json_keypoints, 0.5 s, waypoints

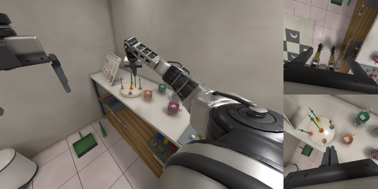R 587 -477 242, 24 -29 -93, -77 -64 0, 2. L 405 -14 372, 0 0 -100, 0 -100 0, 110. Base. Head -45 35. Camera 104 -62 504, 58 -58 -57, -71 -71 0
{"right": {"points": [559.1, -442.6, 353.0, 596.1, -470.2, 241.7, 578.9, -484.5, 241.8]}, "left": {"points": [405.1, -13.8, 492.2, 405.0, -78.8, 372.2, 404.8, 51.2, 372.2]}, "base": [0.0, 0.0, 0.000], "head": [-0.785, 0.610]}

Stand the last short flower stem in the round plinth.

{"right": {"points": [557.9, -442.4, 353.6, 594.3, -470.7, 242.3, 578.7, -483.7, 242.4]}, "left": {"points": [403.6, -13.7, 492.7, 403.7, -78.7, 372.7, 403.5, 51.3, 372.7]}, "base": [51.9, 0.0, 0.000]}
